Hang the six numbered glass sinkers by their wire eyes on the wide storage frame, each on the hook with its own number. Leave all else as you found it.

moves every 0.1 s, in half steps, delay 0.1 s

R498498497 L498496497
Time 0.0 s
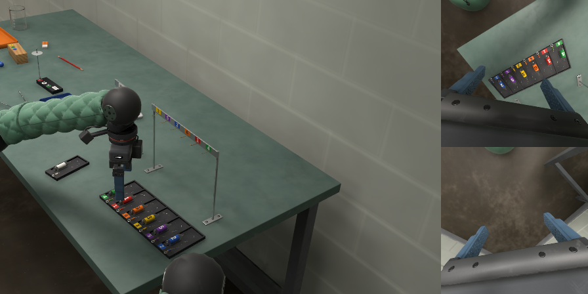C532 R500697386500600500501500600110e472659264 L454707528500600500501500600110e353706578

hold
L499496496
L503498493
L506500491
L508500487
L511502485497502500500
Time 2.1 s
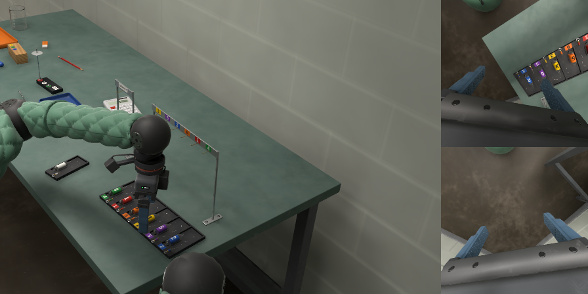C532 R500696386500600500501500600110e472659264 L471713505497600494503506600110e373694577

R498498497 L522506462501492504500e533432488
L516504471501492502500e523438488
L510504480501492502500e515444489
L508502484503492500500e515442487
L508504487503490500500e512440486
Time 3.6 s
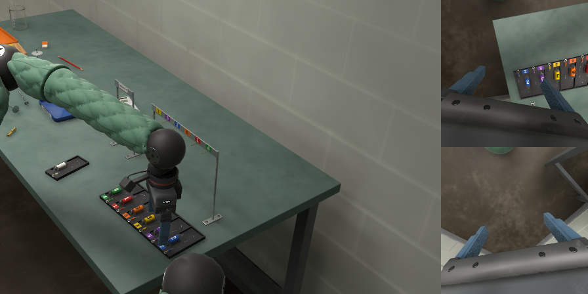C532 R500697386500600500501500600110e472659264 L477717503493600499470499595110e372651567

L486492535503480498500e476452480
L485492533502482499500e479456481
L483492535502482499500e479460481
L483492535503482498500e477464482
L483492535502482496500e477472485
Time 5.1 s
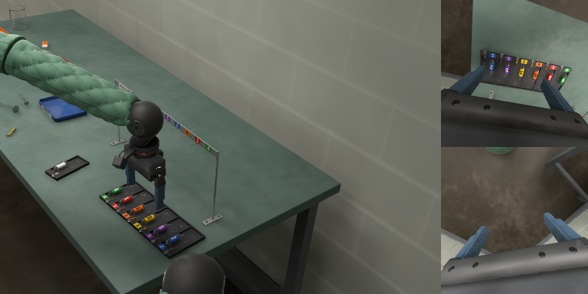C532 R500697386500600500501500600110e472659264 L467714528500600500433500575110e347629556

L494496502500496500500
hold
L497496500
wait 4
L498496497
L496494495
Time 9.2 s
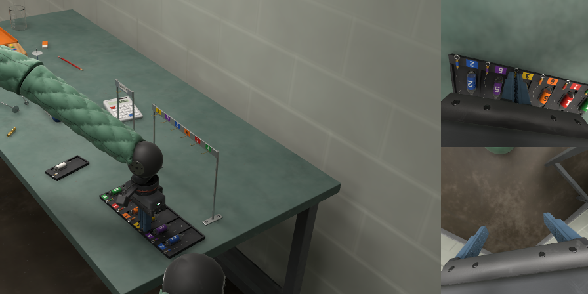C532 R500697386500600500501500600110e472659264 L467744530500600499431501572003e354639562

L499496498
hold
L499496498502500499507
hold
hold
hold
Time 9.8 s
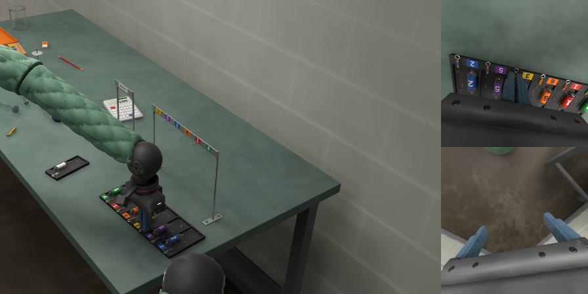C532 R500697386500600500501500600110e472659264 L467744530501600500431501572003e354639562

hold
L497492500
L497486500
L497476502
L496466505
L495454511
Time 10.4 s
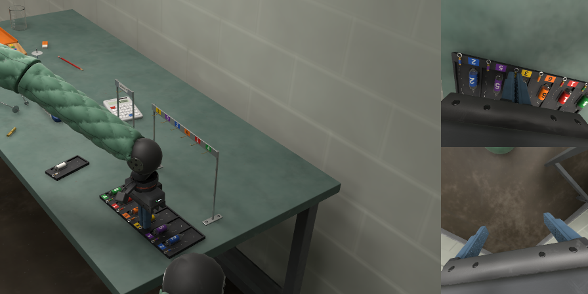C532 R500697386500600500501500600110e472659264 L467741531501600500431501572003e353638562

L493444515e496488491
L493432515e489482488
L492426513e489482488
L491422511
L490424510501502502500
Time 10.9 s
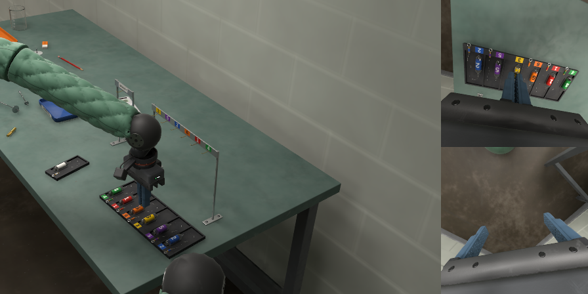C532 R500697386500600500501500600110e472659264 L466725535501600500431501573003e347632558

L489426505501510502500
L490426500500520500500
L490430497500532500500
L489434495500542500500
L488440501500556500500e498524514
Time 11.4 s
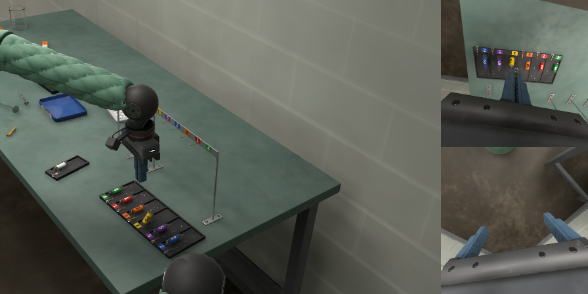C532 R500697386500600500501500600110e472659264 L463707536501600500445500584003e340631556

L490446510500570500500e500536520
L490452520501584502500e504552529
L490462530501592502500e507562534
L489472540501596504500e512560533
L488478548503600508500e518556531
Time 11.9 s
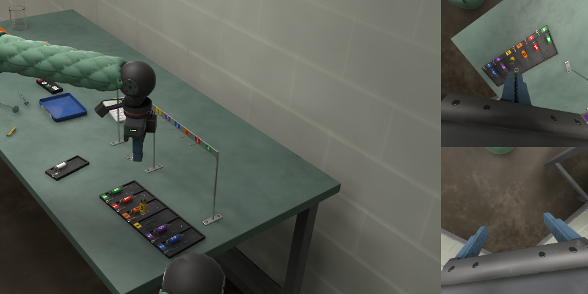C532 R500697386500600500501500600110e472659264 L461695541500600499514501599003e336641561

L487486557509600513500e526546526
L486490562515602517500e527536520
L485496565524600520500e521522512
L485496565531598519500e506508505
L485494565541598515500e488496497
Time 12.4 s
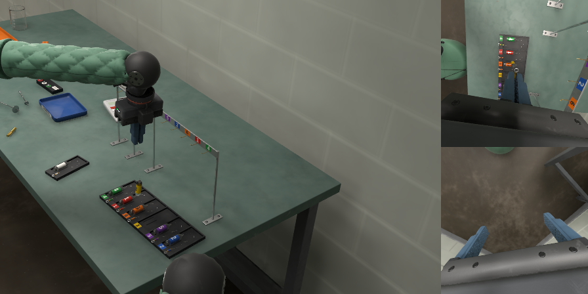C532 R500697386500600500501500600110e472659264 L458693557492598515586499550003e338651566

L487492567549600509500e460490489
L487492561552596500500e429490480
L489494560551596492500
L492494557551588485500
L496494552548578478500
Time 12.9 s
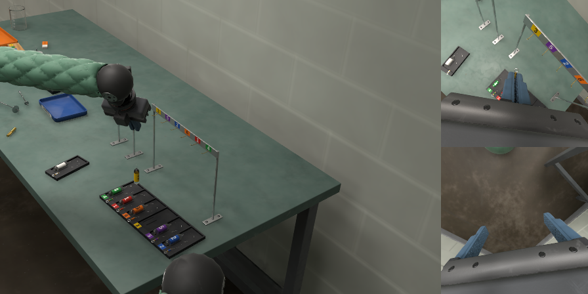C532 R500697386500600500501500600110e472659264 L456692574521582553594499465003e322649562

L501496546543564471500
L504496539538554467500
L507496530532540469500
L508496521526526474500
L511498515519514479500
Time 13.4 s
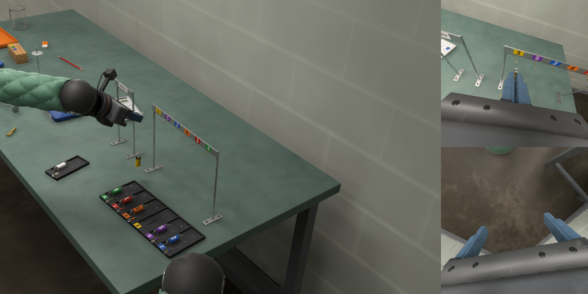C532 R500696386500600500501500600110e472659264 L457692586564552556566500425003e297657554

L510496510514506482500e497548517
L506496505509502486500e505542516
L502496503506500491500
hold
hold
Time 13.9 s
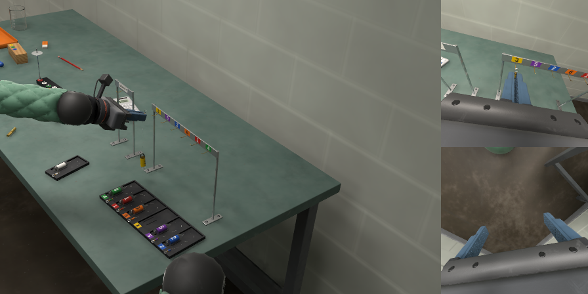C532 R500697386500600500501500600110e472659264 L460692588572538558563500422003e293666556

L498496497502500499500
hold
hold
hold
L500500500
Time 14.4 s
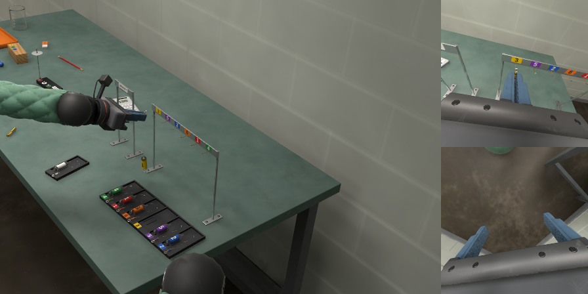C532 R500697386500600500501500600110e472659264 L460692588572537558563500422003e293667556

L502502503500498500500
L507508507
L511512509
L513512508
L510508507
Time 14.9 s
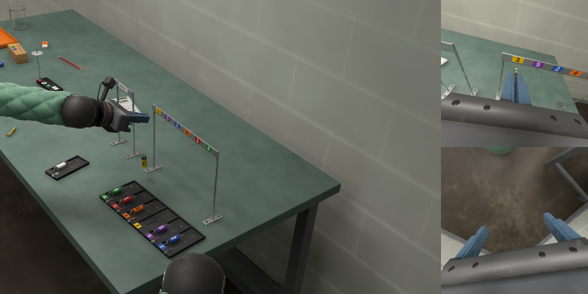C532 R500697386500600500501500600110e472659264 L462695590572538559563500423003e295667557

L506506505
L505504504
L505504504
L505504504
hold
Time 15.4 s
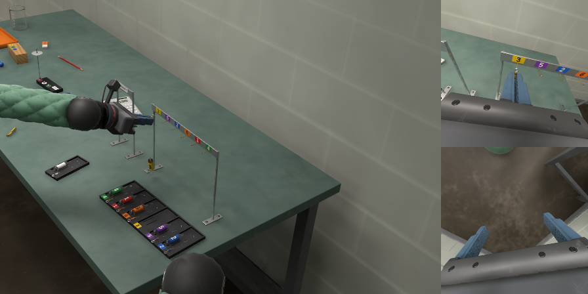C532 R500697386500600500501500600110e472659264 L464698592572538559563500423003e298668559

L500498500
hold
hold
hold
L499496498500500500510
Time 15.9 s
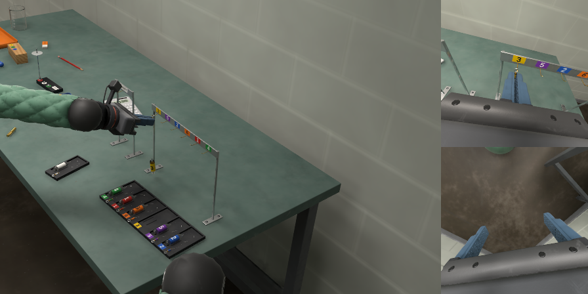C532 R500697386500600500501500600110e472659264 L465698592572537559563500423003e299669560

L499496498500500500507
hold
hold
hold
hold
